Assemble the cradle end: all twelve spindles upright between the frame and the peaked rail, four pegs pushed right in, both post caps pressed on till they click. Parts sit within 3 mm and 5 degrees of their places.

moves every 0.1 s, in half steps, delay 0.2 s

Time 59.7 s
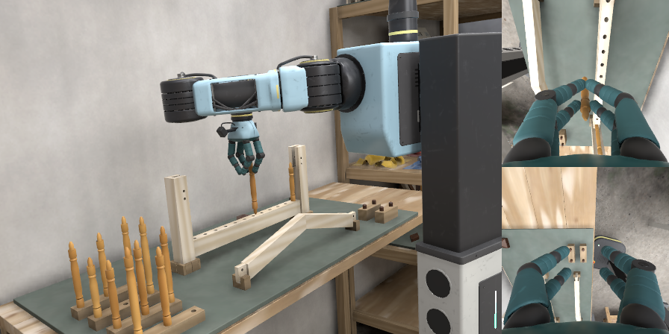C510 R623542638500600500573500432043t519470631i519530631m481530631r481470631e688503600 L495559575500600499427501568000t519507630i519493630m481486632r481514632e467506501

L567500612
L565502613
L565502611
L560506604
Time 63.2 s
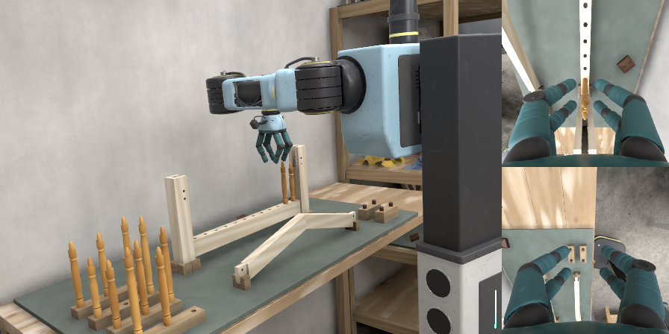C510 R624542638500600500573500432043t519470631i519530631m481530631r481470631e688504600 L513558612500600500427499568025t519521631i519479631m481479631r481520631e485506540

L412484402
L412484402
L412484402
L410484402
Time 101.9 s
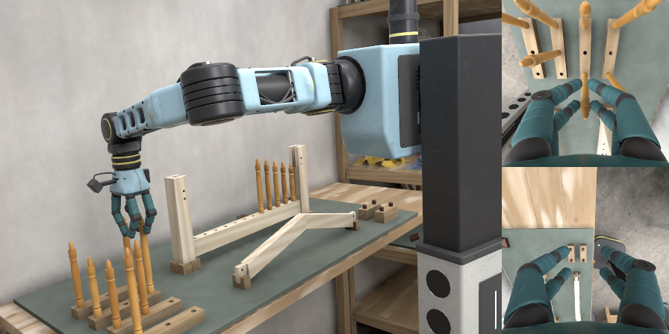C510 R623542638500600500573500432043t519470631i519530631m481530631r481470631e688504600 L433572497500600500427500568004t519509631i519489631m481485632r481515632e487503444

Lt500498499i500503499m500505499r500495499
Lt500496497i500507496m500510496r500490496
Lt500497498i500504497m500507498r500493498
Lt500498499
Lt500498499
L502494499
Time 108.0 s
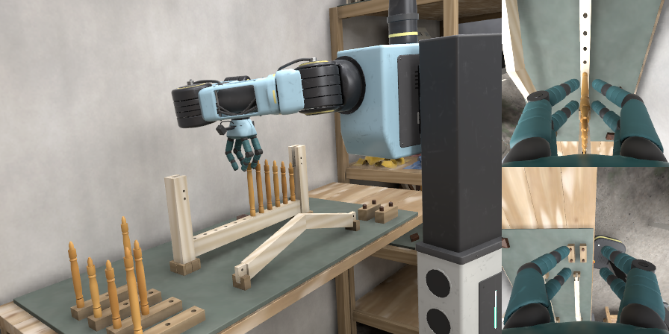C510 R623542638500600500573500432043t519470631i519530631m481530631r481470631e688504600 L492558589500600500427500568019t519518631i519483631m481481631r481519631e470510516

L470446420
L460468391
L456484380
L454494374
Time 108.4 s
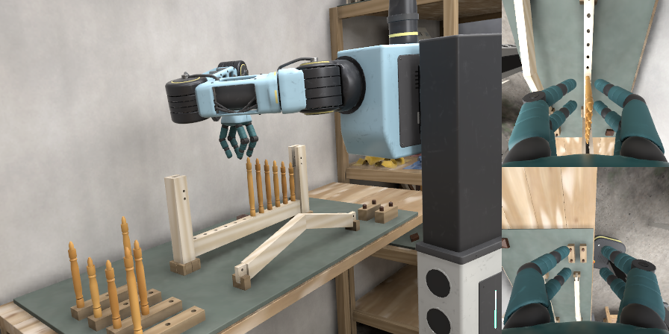C510 R624542638500600500573500432043t519470631i519530631m481530631r481470631e688504600 L488547580499600501427499568024t519520631i519480631m481479631r481521631e468506509

L454496374
L454498374
L454496376
L454496376
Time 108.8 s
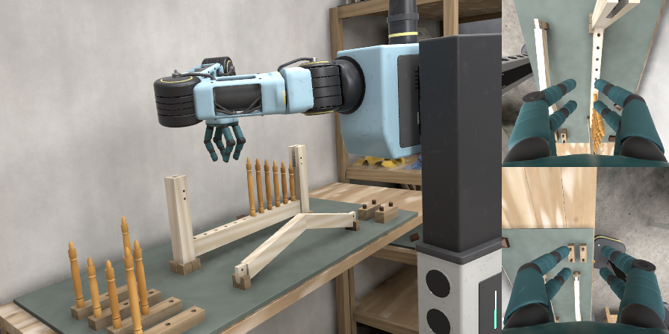C510 R623542638500600500573500432043t519470631i519530631m481530631r481470631e688504600 L480546558499600501427499568025t519520631i519479631m481479631r481521631e467506486

L456496376
L455498374
L454500374e568494393
L454500376e574500404
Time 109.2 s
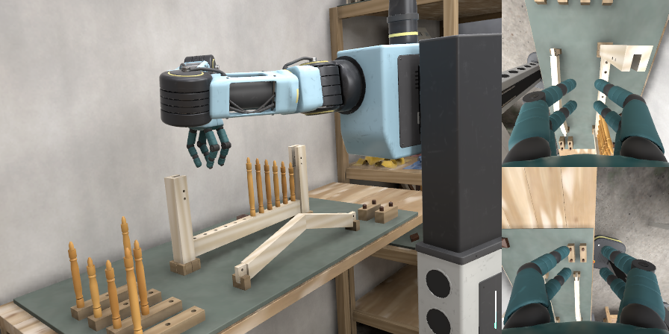C510 R623542638500600500573500432043t519470631i519530631m481530631r481470631e688504600 L472545536500600501427499568025t519520631i519479631m481479631r481521631e474504462

L454500376e576506416
L454500376
L454504374
L455508374
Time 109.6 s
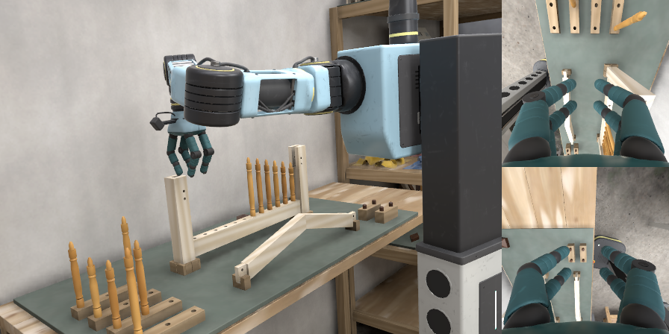C510 R623542638500600500573500432043t519470631i519530631m481530631r481470631e688504600 L463545514500600501427499568025t519520631i519479631m481479631r481521631e487504444

L456512376
L454516376e562502465
L454518376e556504472
L454520376e544504480
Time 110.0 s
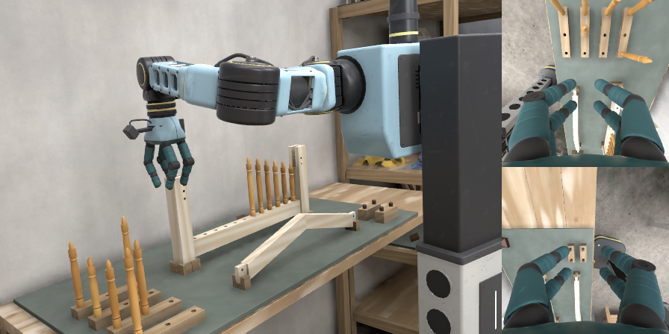C510 R623542638500600500573500432043t519470631i519530631m481530631r481470631e688504600 L455547491500600501427499568025t519520631i519479631m481479631r481521631e501503433

L454520376e535502485
L454520376e530506487
L457520377
L460532387
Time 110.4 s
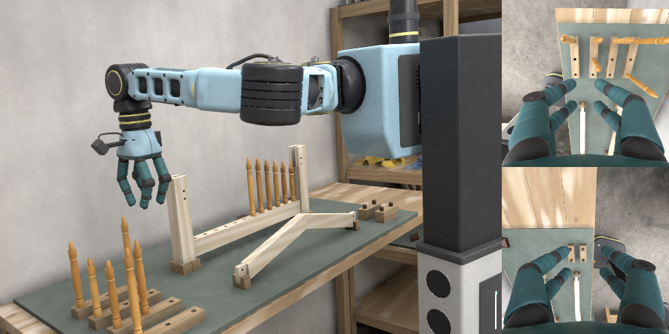C510 R623542638500600500573500432043t519470631i519530631m481530631r481470631e688504600 L446551469501600501427500568025t519520631i519479631m481479631r481521631e510504429

L465546400
L476566432
L487578464e501516502
L497580486e500518500
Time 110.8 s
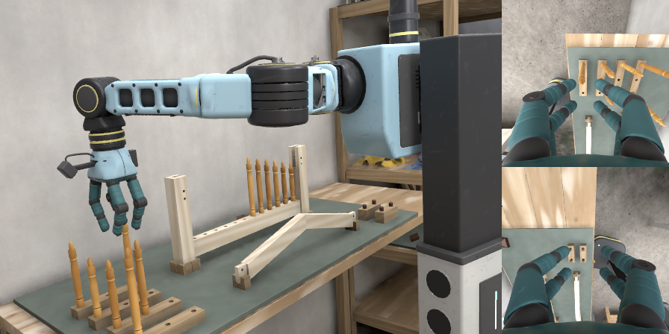C510 R623542638500600500573500432043t519470631i519530631m481530631r481470631e688504600 L439557450501600501427500568025t519520631i519479631m481479631r481521631e512505428

L501568496e498516501
L501544497e498510501
Le498504501
L502504499
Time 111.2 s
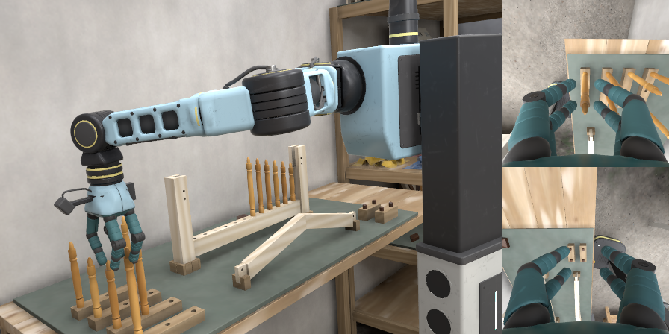C510 R623542638500600500573500432043t519470631i519530631m481530631r481470631e688504600 L438571447500600500427500568025t519520631i519479631m481479631r481521631e512508429

hold
hold
hold
hold
hold
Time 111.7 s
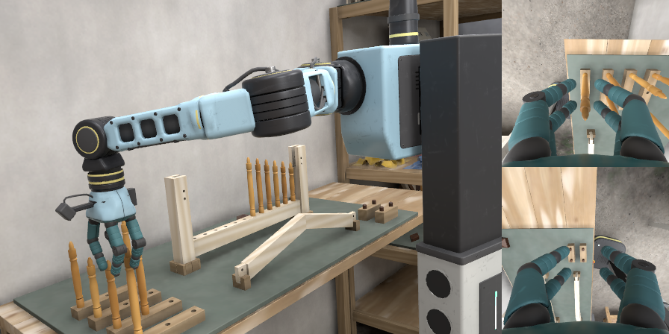C510 R623542638500600500573500432043t519470631i519530631m481530631r481470631e688504600 L438572447500600500427500568025t519520631i519479631m481479631r481521631e512508429

L503498501
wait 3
L500502500t500495500i500505500m500505500r500495500
hold
L502502499t500494500i500505500m500505500
Lt500494500i500505500m500505500r500495500
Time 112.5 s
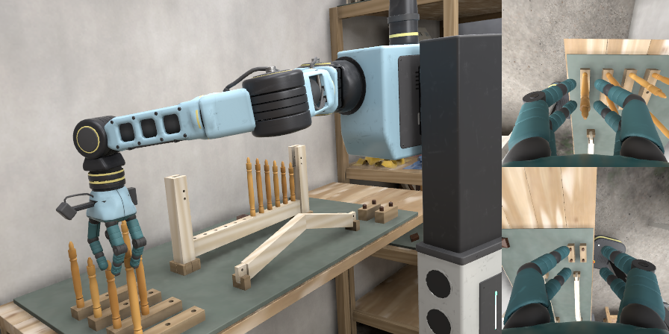C510 R623542638500600500573500432043t519470631i519530631m481530631r481470631e688504600 L438572448500600500427500568023t519519631i519480631m481480631r481520631e512508429

Lt500494500i500505500m500505500
Lt500494500i500505500m500502500r500498500
Lt500494500i500505500m500500499r500501500
Lt500495500i500505500
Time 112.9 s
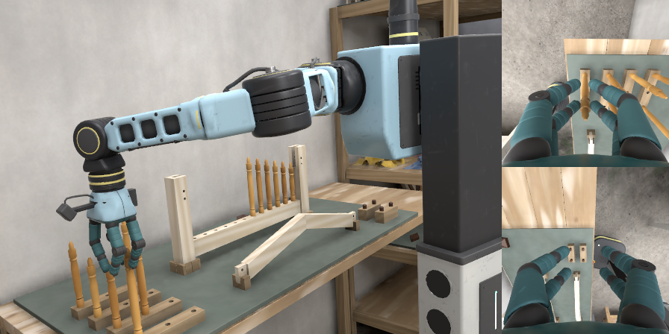C510 R623542638500600500573500432043t519470631i519530631m481530631r481470631e688504600 L438572448500600500427500568008t519511631i519487631m481485631r481515631e512508429

Li500505500
Li500505500
Lt500496498i500504498m500504499r500494498
Li500504498m500505499
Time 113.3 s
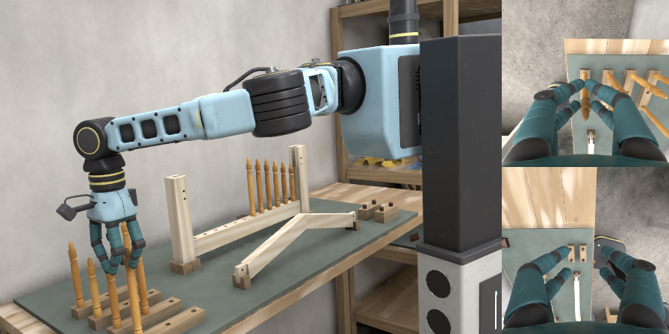C510 R623542638500600500573500432043t519470631i519530631m481530631r481470631e688504600 L438572448500600500427500568000t519506632i519491631m481485631r481516631e512508429

Li500504497r500494498
hold
L500494500i500504498
L500484500
L503458501
L503430501e504490499
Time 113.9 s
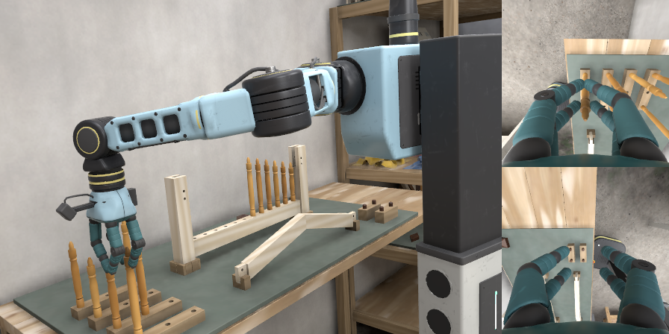C510 R623542638500600500573500432043t519470631i519530631m481530631r481470631e688504600 L438572448500600500427500568000t519505631i519492631m481486631r481514631e512508429

L506402504e503486497
Re498498501 L514392510e504482499
L538410535e515486495
L562440563
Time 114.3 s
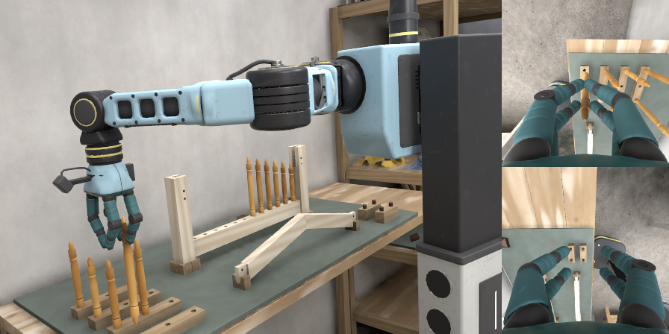C510 R623542638500600500573500432043t519470631i519530631m481530631r481470631e688504600 L439559448499600500427499568000t519505631i519492631m481486631r481514631e513506428

L580468582
L588488592t500498498e533504491
L591496595i500503498e527508493
L589500596t500498499e518506496
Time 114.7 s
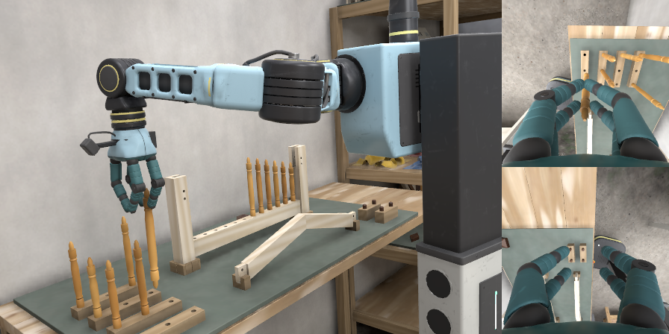C510 R623542638500600500573500432043t519470631i519530631m481530631r481470631e688503600 L449548460499600500427499568000t519505631i519492631m481486631r481514631e517504427

L577500604e491502503
L563500612e465500508
L544500620
L531502625
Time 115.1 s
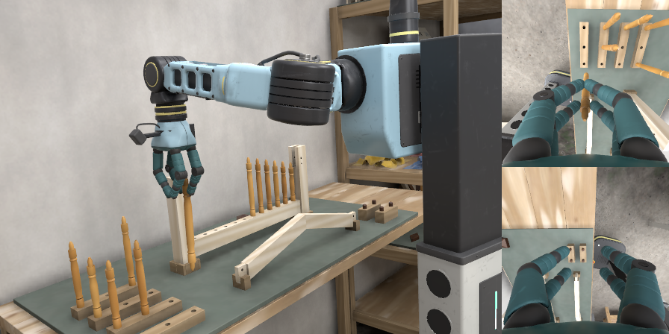C510 R623542638500600500573500432043t519470631i519530631m481530631r481470631e688504600 L464548478499600499427499568000t519505630i519492630m481486631r481514631e520505426

L524502629
L523500630
L524500629
L524500629
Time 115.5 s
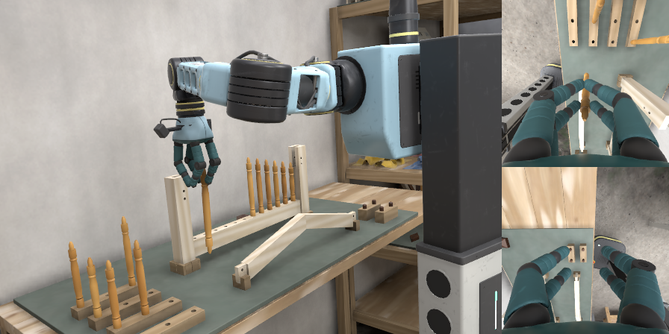C510 R623542638500600500573500432043t519470631i519530631m481530631r481470631e688504600 L470548501499600499427500568000t519505631i519492630m481486631r481514631e505503431

L524500629
L524500629
L524500629
L526500629
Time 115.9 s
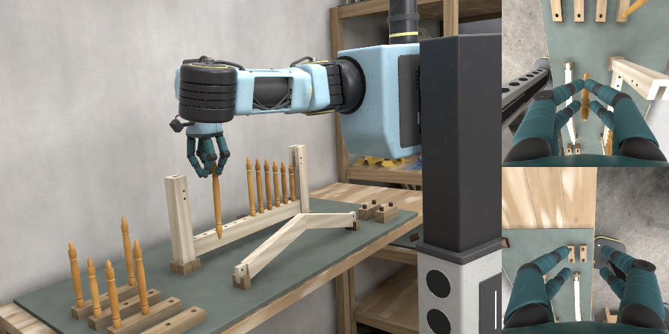C510 R623542638500600500573500432043t519470631i519530631m481530631r481470631e688504600 L474548524500600499427500568000t519505631i519492630m481486631r481514631e485502447

L526502629
L526502629e454510635
L528502628e469506636
L528502628e481500634
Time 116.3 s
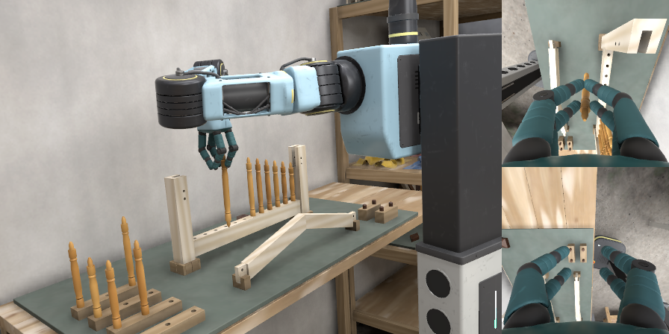C510 R623542638500600500573500432043t519470631i519530631m481530631r481470631e688504600 L478548547500600499427501568000t519505631i519492630m481486631r481514631e470505470

L529506623
L528510615
L524516593
L521520567
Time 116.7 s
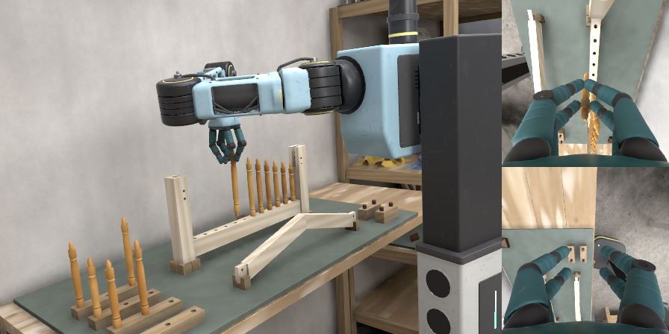C510 R623542638500600500573500432043t519470631i519530631m481530631r481470631e688504600 L482549571500600499427501568000t519505631i519492630m481486631r481514631e466506494

L513514536
hold
L500502500
hold
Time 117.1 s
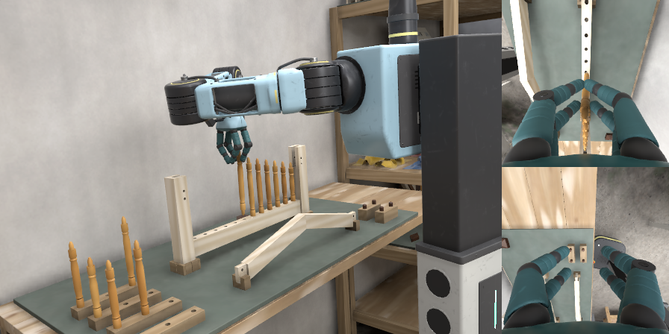C510 R623542638500600500573500432043t519470631i519530631m481530631r481470631e688504600 L486552582500600499427500568000t519505631i519492630m481486631r481514631e468507508

hold
hold
hold
hold
hold
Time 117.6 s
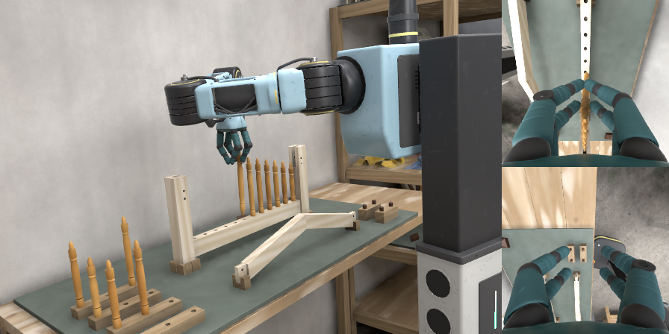C510 R623542638500600500573500432043t519470631i519530631m481530631r481470631e688504600 L485552582500600500427500568000t519505631i519492630m481486631r481514631e468507508

hold
L500502494
L502504493
L503506490
L506508492
L504514492
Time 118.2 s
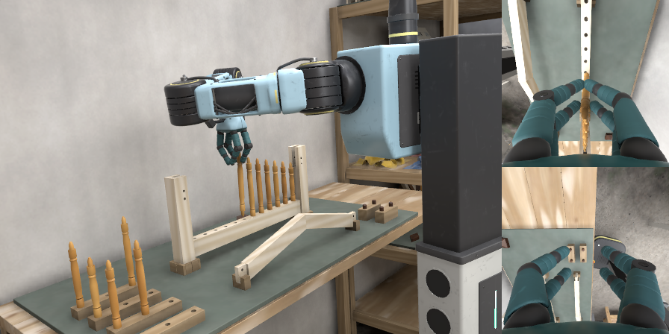C510 R623542638500600500573500432043t519470631i519530631m481530631r481470631e688504600 L486553582500600500427500568000t519505631i519492630m481486631r481514631e468508508

L502522495
L501528497
L499528498
L499520498
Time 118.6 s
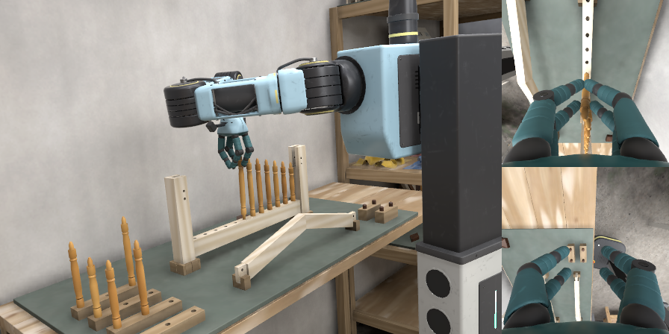C510 R623542638500600500573500432043t519470631i519530631m481530631r481470631e688504600 L486556581500600500427500568000t519505631i519492630m481486631r481514631e468509507

hold
hold
hold
L501498497t500500499i500502500m500503499r500496499
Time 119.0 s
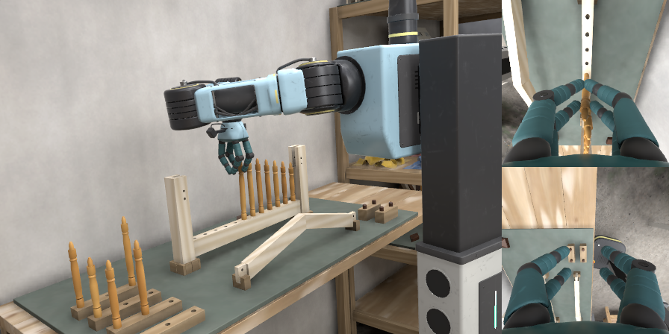C510 R623542638500600500573500432043t519470631i519530631m481530631r481470631e688504600 L486559581500600500427500568000t519505631i519492630m481486631r481514631e468510507

Lt500507500i500496500m500500499r500500499
L501496497t500514501i500489501m500495500r500505500
L499490498t500515501i500488501m500494500r500506500
L495464498
L487438494t500504500
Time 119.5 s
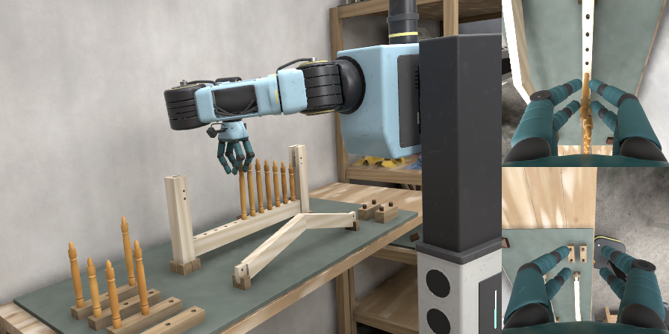C510 R623542638500600500573500432043t519470631i519530631m481530631r481470631e688504600 L486559581500600500427500568013t519515631i519486631m481483631r481517631e468510507

L466434470
L443446442t500499500
L425466418
L417482408
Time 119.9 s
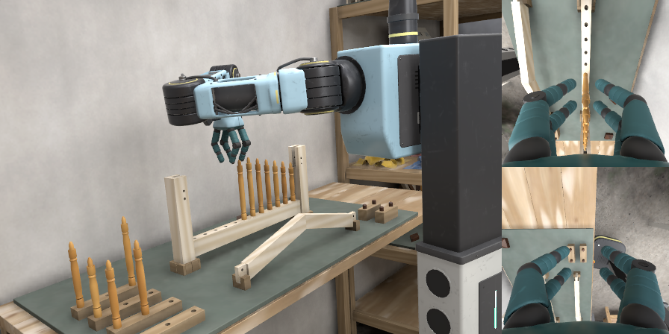C510 R624542638500600500573500432043t519470631i519530631m481530631r481470631e688504600 L482549578500600500427499568026t519521631i519479631m481479631r481520631e467507505

L413492403
L413496403
L415496405
L415496405
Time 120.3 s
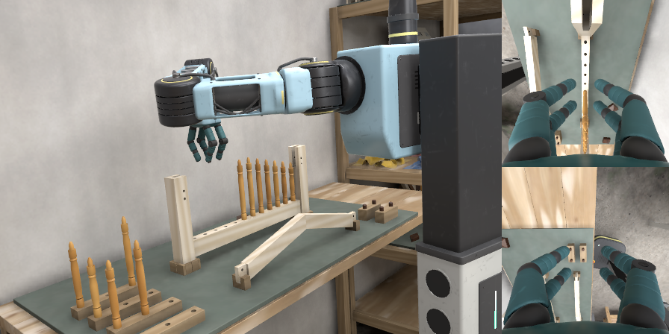C510 R623542638500600500573500432043t519470631i519530631m481530631r481470631e688504600 L467546562500600501427499568025t519520631i519479631m481479631r481520631e466506489

L415496405
L415498403
L415498405
L415500405
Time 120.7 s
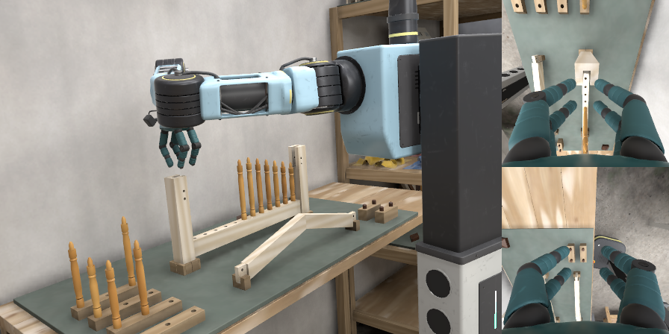C510 R623542638500600500573500432043t519470631i519530631m481530631r481470631e688504600 L452545545500600501427500568025t519520631i519479631m481479631r481520631e469505473

L416508407
L416518407
L419532410
L423546415
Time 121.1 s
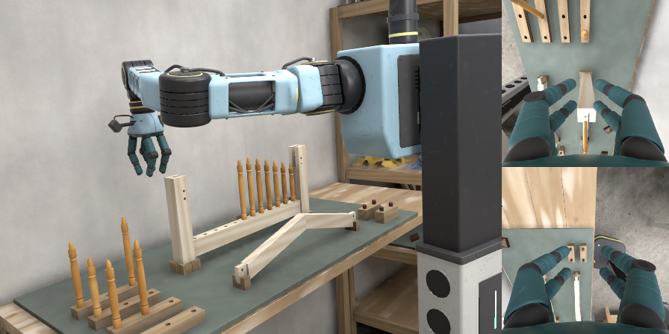C510 R623542638500600500573500432043t519470631i519530631m481530631r481470631e688504600 L436546528501600501427500568025t519520631i519479631m481479631r481520631e473504463

L434564426
L447576440
L468584463
L485586482
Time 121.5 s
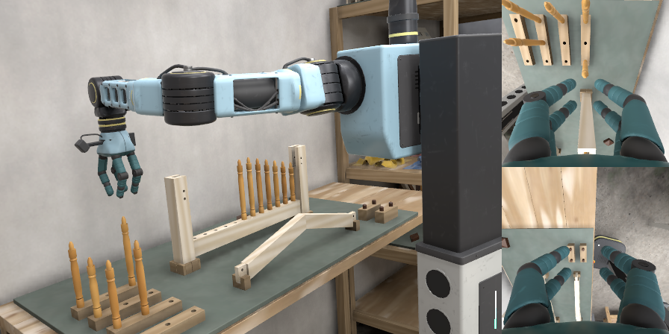C510 R623542638500600500573500432043t519470631i519530631m481530631r481470631e688504600 L422555513501600501427500568025t519520631i519479631m481479631r481520631e476504459

L498580494
L502566499
L504542499
hold
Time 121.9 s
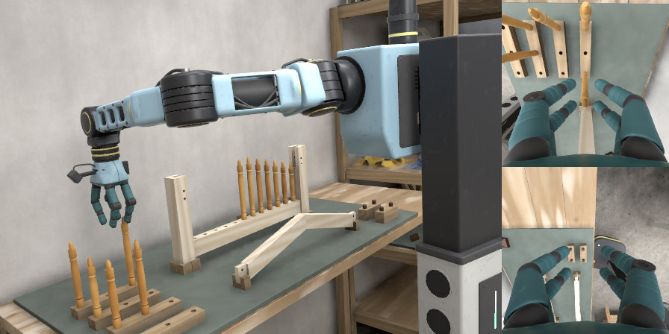C510 R623542638500600500573500432043t519470631i519530631m481530631r481470631e688504600 L419571510500600500427500568025t519520631i519479631m481479631r481520631e476505459

hold
hold
hold
hold
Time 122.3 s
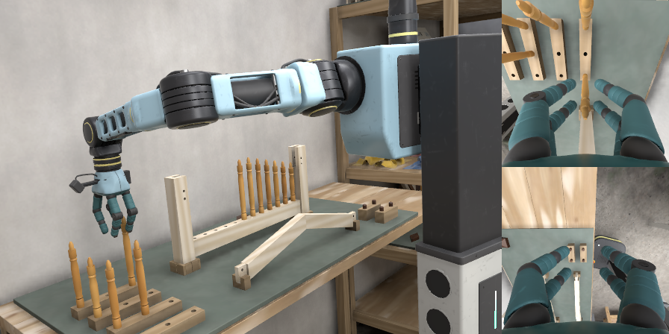C510 R623542638500600500573500432043t519470631i519530631m481530631r481470631e688504600 L419574510500600500427500568025t519520631i519479631m481479631r481520631e475505459

L503498501
hold
L503498501
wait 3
L504500499t500495500i500506500m500505500r500496500
L504502499
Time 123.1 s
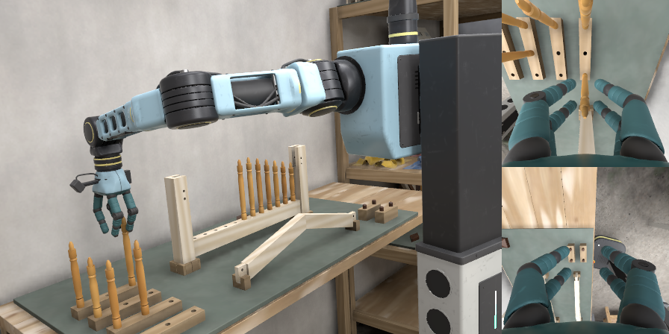C510 R623542638500600500573500432043t519470631i519530631m481530631r481470631e688504600 L419574510500600500427500568025t519520631i519479631m481479631r481520631e475505459

Lt500495500i500506500m500505500r500496500
L502502499t500495500i500506500m500505500r500496500
Lt500495500i500506500m500505500r500496500
Lt500495500i500506500m500505500r500496500
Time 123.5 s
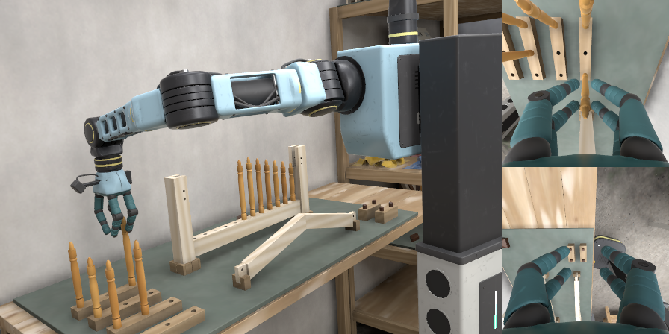C510 R623542638500600500573500432043t519470631i519530631m481530631r481470631e688504600 L420575510500600500427500568014t519515631i519485631m481484631r481516631e475505459

Lt500494500i500506500m500499500r500501500
Lt500494500i500506500m500499500r500501500
Lt500499499i500502499m500503499r500497499
Lt500498498i500506497m500509497r500492498
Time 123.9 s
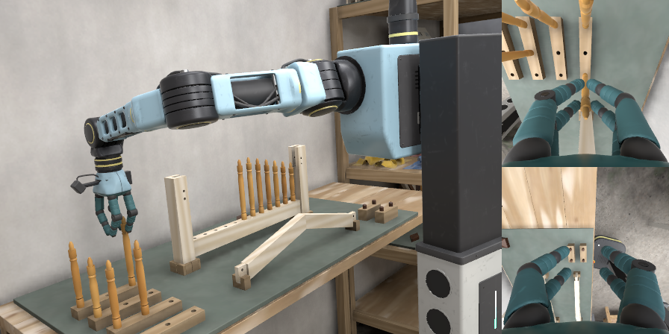C510 R623542638500600500573500432043t519470631i519530631m481530631r481470631e688504600 L420575510500600500427500568000t519508631i519492632m481485632r481516631e475505459

Lt500495496i500510494m500514495r500487495
Lt500493497i500512494m500515494r500486495
Lt500499500i500503499m500506498r500495498
Lt500499500i500502499
L501494497
L501486497r500494498
L502460499
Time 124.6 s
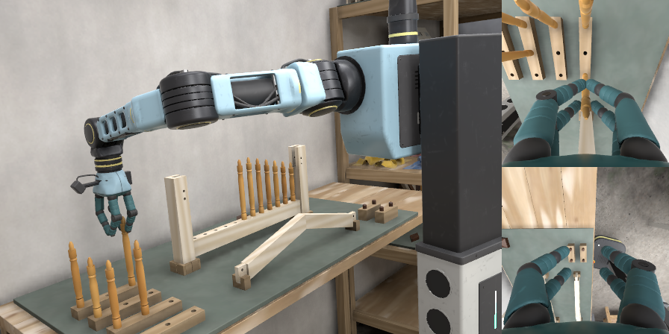C510 R623542638500600500573500432043t519470631i519530631m481530631r481470631e688504600 L420575510500600500427500568000t519507631i519494631m481487631r481515631e475505459

L504434499
L506408498
L513394500
L542406504
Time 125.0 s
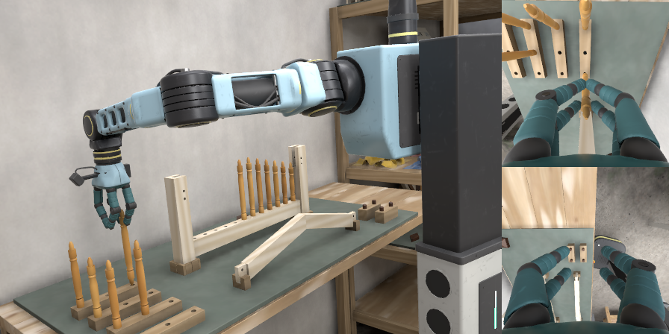C510 R623542638500600500573500432043t519470631i519530631m481530631r481470631e688504600 L420569510500600500427500568000t519507631i519494630m481487631r481515631e476505458

L575430509
L601462511
L617482514
L622494516e530494464
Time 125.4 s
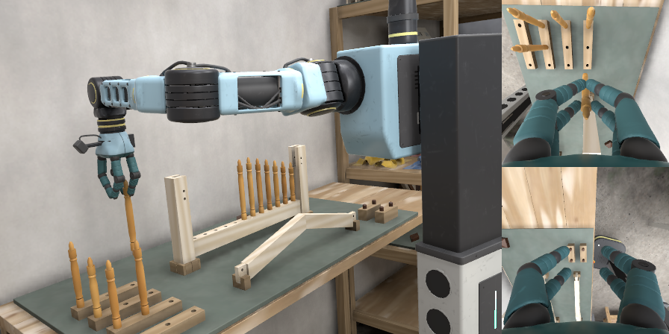C510 R623542638500600500573500432043t519470631i519530631m481530631r481470631e688504600 L426553511499600500427499568000t519507631i519494630m481487631r481515631e478502454

L622500523
L614500540
L605500558
L594500575
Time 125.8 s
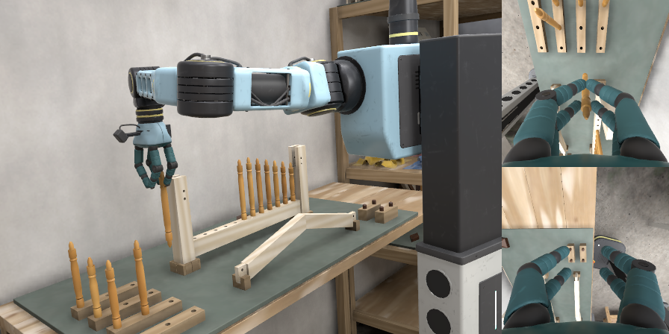C510 R623542638500600500573500432043t519470631i519530631m481530631r481470631e688504600 L447550514498600500427499568000t519507631i519494630m481487631r481515631e484501447

L586500586
L578502595
L571502600
L561502606
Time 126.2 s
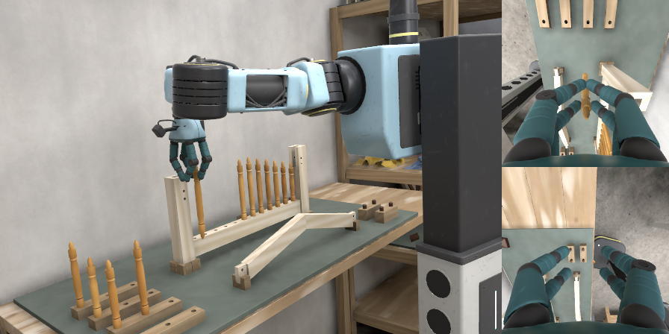C510 R623542638500600500573500432043t519470631i519530631m481530631r481470631e688504600 L464550527499600500427499568000t519507631i519494630m481487631r481515631e480502452

L547502611e450524617
L532502616
L518502617
L511506615
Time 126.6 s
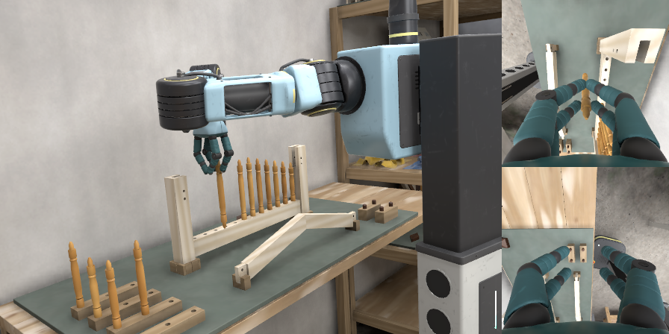C510 R623542638500600500573500432043t519470631i519530631m481530631r481470631e688504600 L475551546500600499427500568000t519507631i519494630m481487631r481515631e470507471

L510510607
L510516583
L510520558
L508516529
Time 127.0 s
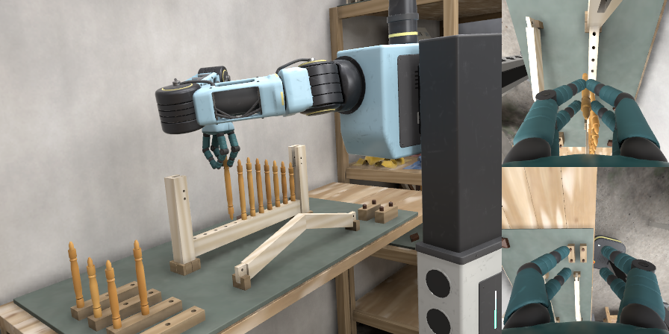C510 R623542638500600500573500432043t519470631i519530631m481530631r481470631e688504600 L478552567500600499427501568000t519507631i519494630m481487631r481515631e466510493

hold
hold
hold
hold
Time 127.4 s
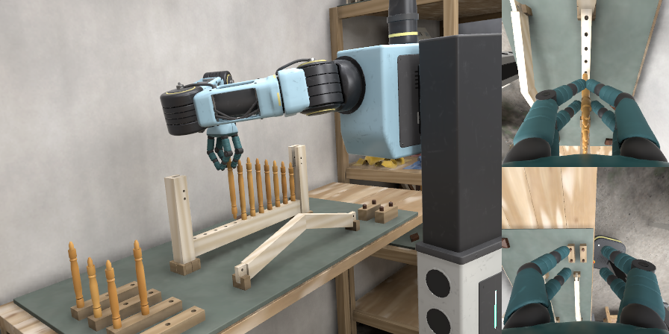C510 R623542638500600500573500432043t519470631i519530631m481530631r481470631e688504600 L479555575500600500427500568000t519507631i519494630m481487631r481515631e467512501

hold
L499498498
hold
L497498497
hold
L499498496
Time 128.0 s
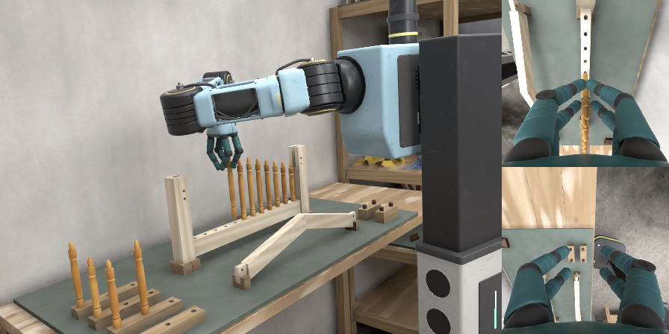C510 R623542638500600500573500432043t519470631i519530631m481530631r481470631e688504600 L479555575500600500427500568000t519507631i519494630m481487631r481515631e467512500

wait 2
L501500497
L502506499
L503512501
L503520501
